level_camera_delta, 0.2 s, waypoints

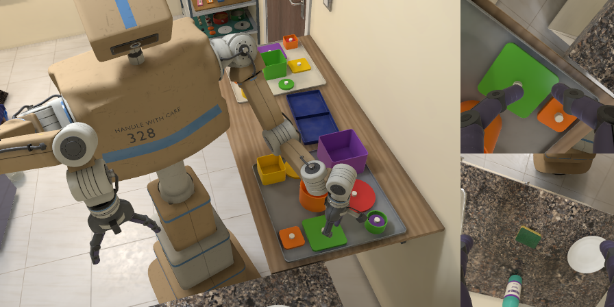R -307 779 446, 0 100 0, 87 0 48, 126, tips 0 -74 146, 0 74 147. L 220 1067 631, 1 100 -1, -61 0 -79, 28, tips 0 23 146, 0 -22 147. Base. Camera 2095, -7 74 67, 100 9 0

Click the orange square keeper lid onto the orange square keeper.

R499500500500500500500 L451520513500502501500t500500500i500500500 B500500500
